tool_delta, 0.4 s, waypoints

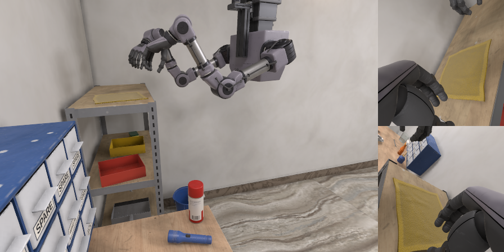R -291 47 1267, -24 97 -11, -27 -18 -94, 32, tips 15 23 125, 23 70 125, 5 70 125, -13 70 122, -33 71 109. L -157 47 977, -24 97 -11, 90 17 -40, 32, tips 15 -23 124, 23 -70 126, 5 -70 125, -13 -70 122, -33 -72 110. Base. Camera 1492, -1 31 95, 100 2 0

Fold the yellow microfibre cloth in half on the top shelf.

R500501500500500500501t500500500i500499500m500500500r500500500l500500500 L499501500t500500500i500499500m500500500r500500500l500500500 B497495498
